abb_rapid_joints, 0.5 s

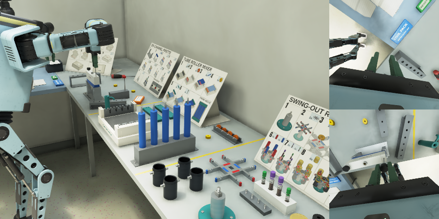R joints 117 37 -97 106 -84 87 -90, 461 -154 1026, 0 0 -100, -36 -93 0, 20. L joints 95 57 -75 118 86 -98 -29, 418 267 993, -1 1 -100, 100 1 -1, 30. Torso joints 468. Base. Camera -666 -1689 1508, 69 61 -38, 66 -75 0
T_ROB_R: MoveAbsJ [117.3,37.0,-96.6,106.3,-83.5,86.9,-90.2], vmax, fine, tool0;
T_ROB_R: g_MoveTo 20.5;
T_ROB_L: MoveAbsJ [94.8,56.9,-74.6,118.3,85.7,-97.6,-29.0], vmax, fine, tool0;
T_ROB_L: g_MoveTo 30.3;
Set_torso [468.0];
Set_base [0.0,0.0,0.0];

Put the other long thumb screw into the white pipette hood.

T_ROB_R: MoveAbsJ [116.4,36.9,-98.0,106.4,-84.7,85.2,-90.1], vmax, fine, tool0;
T_ROB_R: g_MoveTo 0.4;
T_ROB_L: MoveAbsJ [94.7,56.9,-74.7,118.2,85.6,-97.5,-29.1], vmax, fine, tool0;
Set_base [0.1,-0.2,0.0];
